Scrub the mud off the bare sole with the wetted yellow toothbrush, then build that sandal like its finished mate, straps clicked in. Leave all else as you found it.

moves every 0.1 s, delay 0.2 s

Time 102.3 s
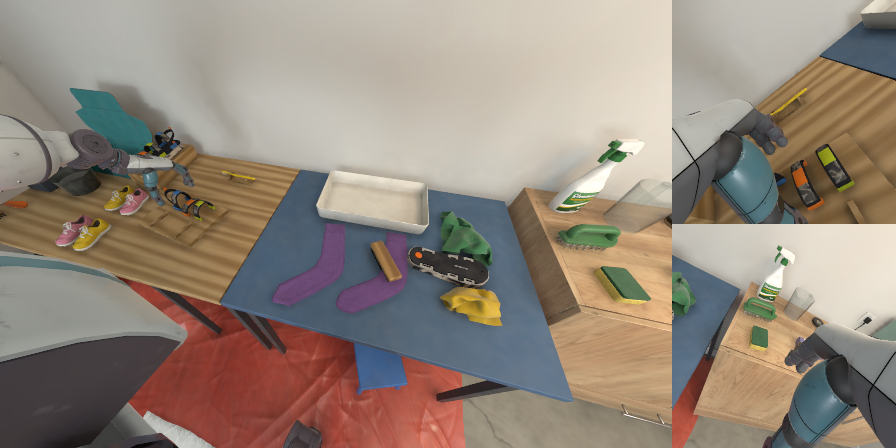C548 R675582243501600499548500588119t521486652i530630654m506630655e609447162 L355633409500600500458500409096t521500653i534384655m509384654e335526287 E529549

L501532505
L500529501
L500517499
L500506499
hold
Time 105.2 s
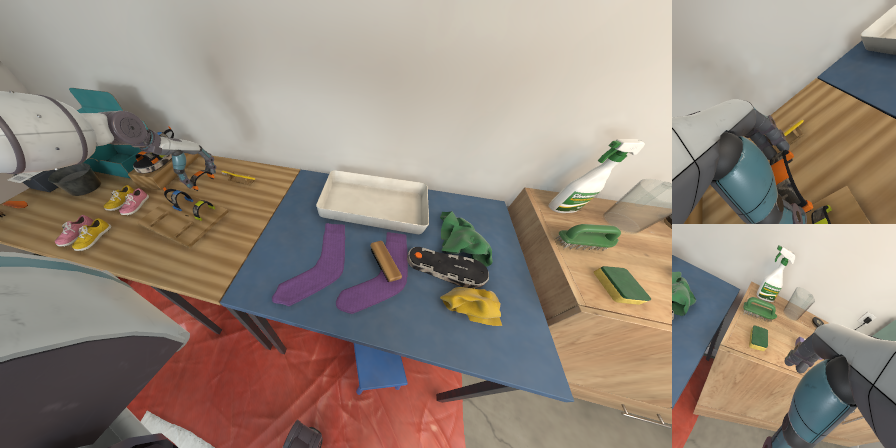C548 R675582242501600499548501588119t521486652i530630654m506630655e609446162 L379621420500600500458500409075t521490653i533395655m509395655e338529295 E529549

L555488498500499500500
L556491493
L555496488
L554497484
L553499481
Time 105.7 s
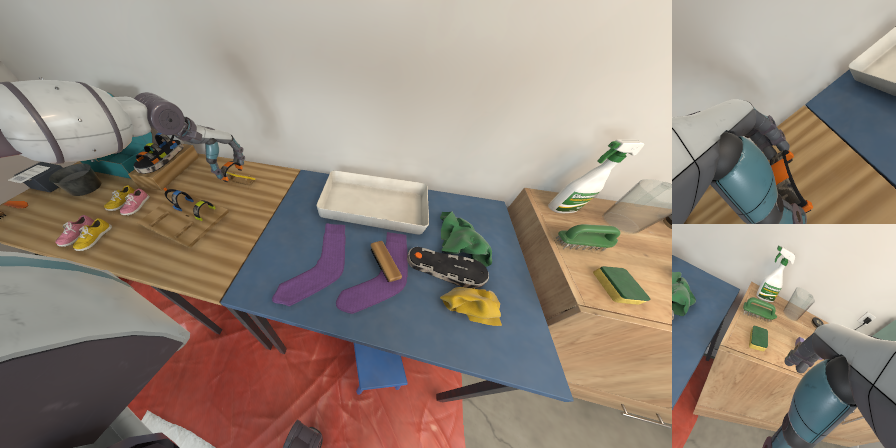C548 R675582243501600499548500588119t521486652i530630654m506630655e610447162 L408615421500600500460500408075t521490653i533395655m509395655e341533302 E529549

L552500480
L553500480500499500500
L553500480
L553500479
L553500480
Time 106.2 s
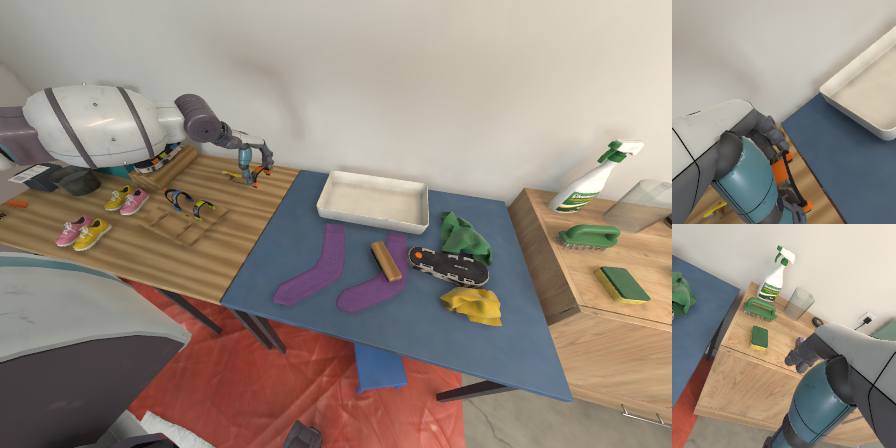C548 R675582243501600499548500588119t521486652i530630654m506630655e610447162 L437614412500600500461500408075t521490653i533395655m509395655e345538309 E529549

L553501480499500500500
L553501479
L553500480e524519527
L552500480500499500500
L553499480
